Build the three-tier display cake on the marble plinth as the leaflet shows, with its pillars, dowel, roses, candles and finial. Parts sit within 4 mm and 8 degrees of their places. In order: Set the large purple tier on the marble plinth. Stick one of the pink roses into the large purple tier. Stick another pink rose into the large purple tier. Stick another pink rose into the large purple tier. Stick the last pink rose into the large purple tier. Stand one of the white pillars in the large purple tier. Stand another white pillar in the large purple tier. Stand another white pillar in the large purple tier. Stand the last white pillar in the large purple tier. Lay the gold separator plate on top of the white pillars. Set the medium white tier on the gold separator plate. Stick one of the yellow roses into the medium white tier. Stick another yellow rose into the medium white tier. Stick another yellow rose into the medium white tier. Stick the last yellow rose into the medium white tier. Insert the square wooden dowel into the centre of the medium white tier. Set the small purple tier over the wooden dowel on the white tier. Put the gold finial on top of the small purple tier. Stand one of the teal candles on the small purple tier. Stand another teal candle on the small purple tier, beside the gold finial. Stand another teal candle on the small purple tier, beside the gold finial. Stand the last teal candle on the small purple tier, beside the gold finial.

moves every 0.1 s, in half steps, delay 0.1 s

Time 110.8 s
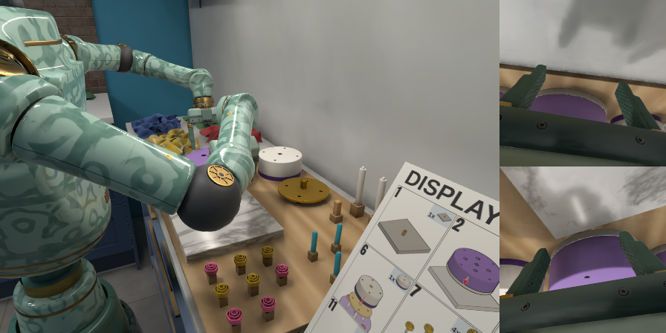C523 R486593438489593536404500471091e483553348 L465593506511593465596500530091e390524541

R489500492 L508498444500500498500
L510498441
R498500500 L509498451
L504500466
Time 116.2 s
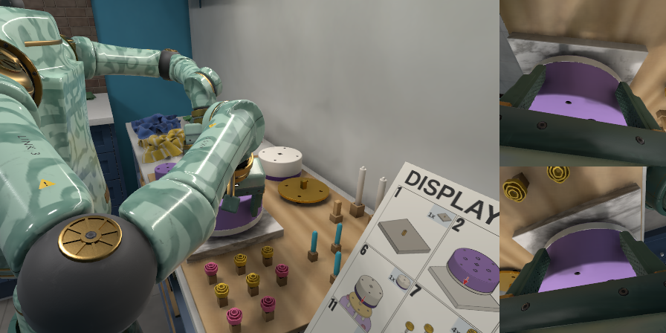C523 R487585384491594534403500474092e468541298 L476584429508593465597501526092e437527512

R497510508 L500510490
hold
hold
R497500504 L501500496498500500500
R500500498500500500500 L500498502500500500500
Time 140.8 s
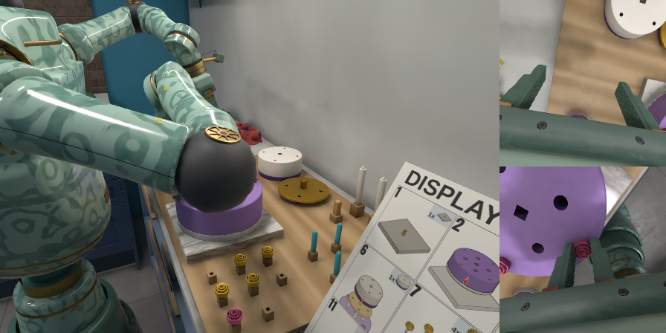C523 R463580398501600499463500407021e488535332 L473560482531594514540500409091e412492530

hold
hold
hold
R498490500
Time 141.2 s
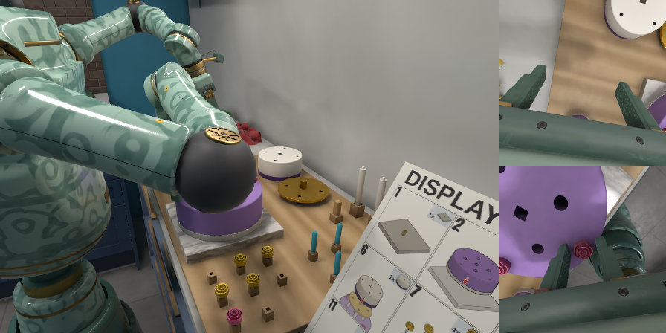C523 R463580398501600499463500407034e488535332 L473560482531594514540500409091e412492530

R498474500
R516464491
R545466473
R566478448500500500503
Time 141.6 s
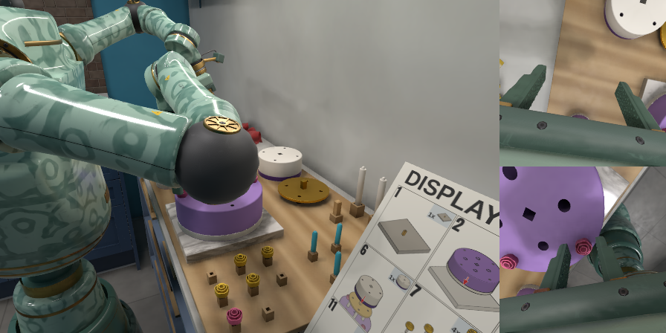C523 R465575397501600499464500407034e489532331 L473560482531594514540500409091e412492530

R569492429e469482409
R566504414500500500503e455490397
R560514409
R553522406
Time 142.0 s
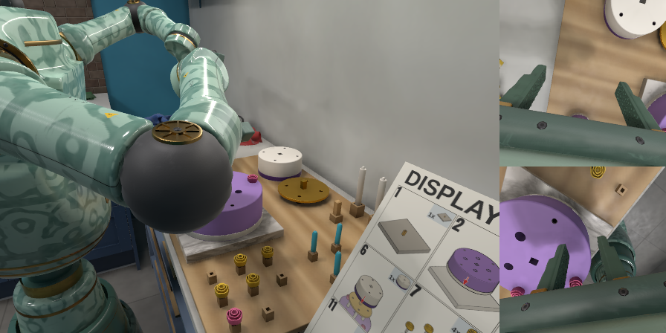C523 R480574381501600500464500407038e482528312 L473560482531594514540500409091e412492530

R545528404
R539532401500500500504
R534534400
R525538403
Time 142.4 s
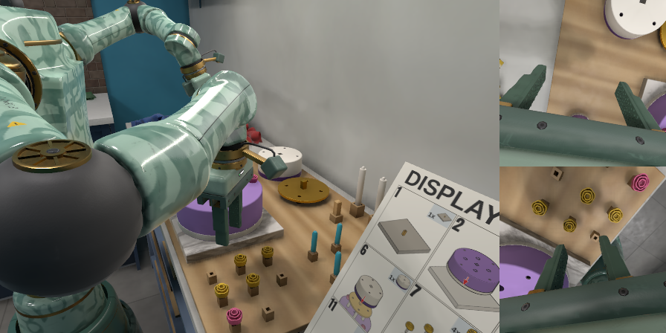C523 R489580360500600500464500407042e469525294 L473560482531594514540500409091e412492530

R516540407
R506538418
R499532435
R494526454
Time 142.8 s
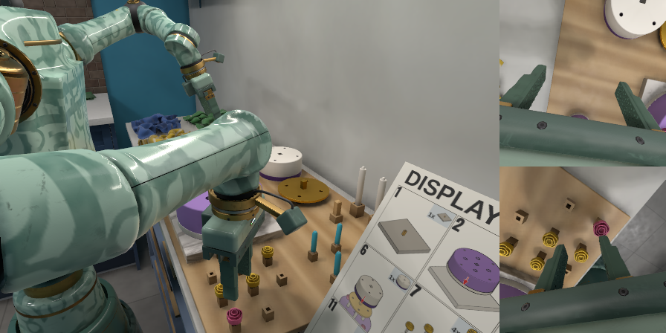C523 R492588341500600499464499407042e455522283 L473560482531594514540500409091e412492530

R493516472
R494508487
R497502495
hold
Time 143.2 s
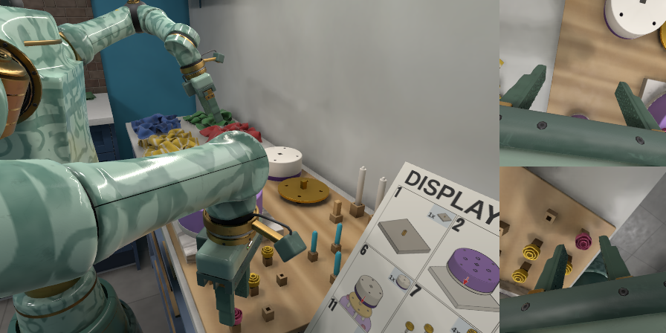C523 R491592336500600499464499407042e450521279 L473560482531594514540500409091e412492530

hold
R500516500
R500530500
R500526500500502500500
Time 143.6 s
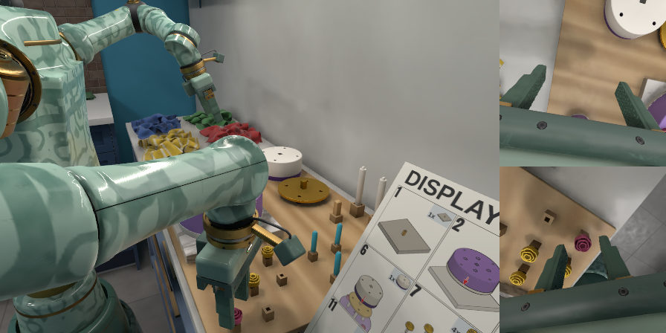C523 R491594336500600499464499407042e450521280 L473560482531594514540500409091e412492530

R500514500
hold
hold
R498500500500500498460
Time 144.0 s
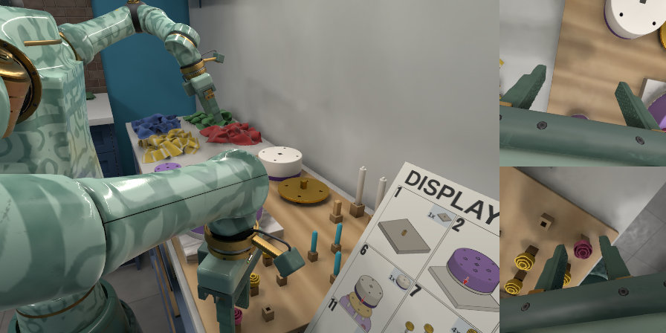C523 R491597336500600499463499407042e451522280 L473560482531594514540500409091e412492530

R498500500500500500460
R498498500500500500472
R500498500
R500498500
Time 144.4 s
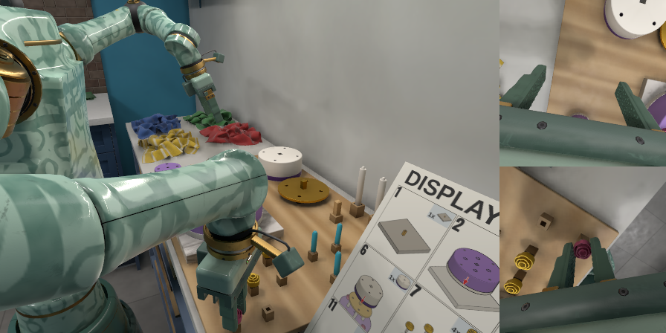C523 R491597336500600499463499407021e451522280 L473560482531594514540500409091e412492530

R500490500
R500478500
R498462500
R499450504
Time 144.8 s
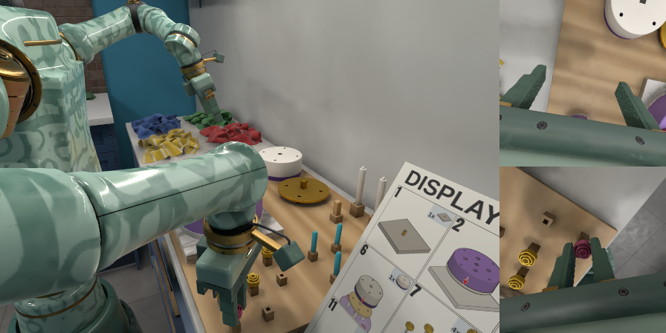C523 R491594336501600499463499407021e450521280 L473560482531594514540500409091e412492530

R498444526
R497444552
R496446570
R496448583
